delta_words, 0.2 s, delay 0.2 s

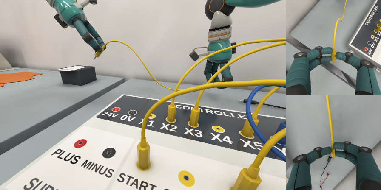R 252 135 388, 20 98 -1, 5 -1 100, 5, tips 0 -13 130, 12 8 130, -12 12 131. L -125 22 393, 55 83 10, 20 -1 -98, 6, tips 0 13 129, 12 -10 131, -12 -11 131. Base. Head 0 23. Camera 984, 0 39 92, 100 0 0

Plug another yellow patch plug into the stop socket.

R left 34 up 55 away 12 tipaway 2 cw 13 tipleft 10 close 5t500519486i500487491m500483489 L left 13 down 1 away 22 tipaway 1 ccw 6 tipright 2 close 6t500483489i500515490m500517489 B500500500
